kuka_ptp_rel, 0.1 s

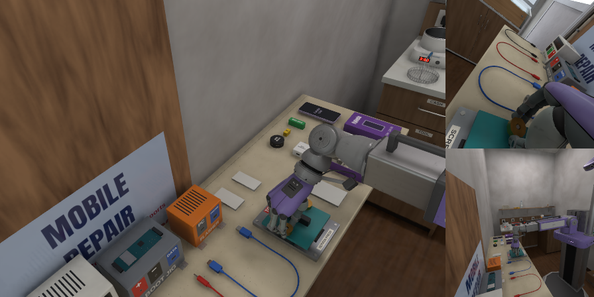R joints 21 85 102 37 -80 -85, 635 -106 943, 0 1 -100, 52 85 1, 20, tips 12 31 121, 24 65 122, 7 67 122, -8 30 73, -16 31 63. Torso joints 695. Base. Camera 539 393 1618, 35 -68 -65, -91 -42 -5

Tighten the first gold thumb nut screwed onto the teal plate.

PTP_REL {A1 -0.31, A2 -0.22, A3 -11.7, A4 -1.11, A5 4.06, A6 5.71}
GRIP(5.4)
SET_thumb({thumb_x 0.2, thumb_y -2.1, thumb_z 3.2})
SET_index({index_x 0.4, index_y 2.2, index_z 1.0})
SET_middle({middle_x 0.1, middle_y 1.1, middle_z 1.4})
SET_ring({ring_x 0.1, ring_y -0.3, ring_z -1.2})
SET_little({little_x 0.2, little_y 0.1, little_z -1.4})
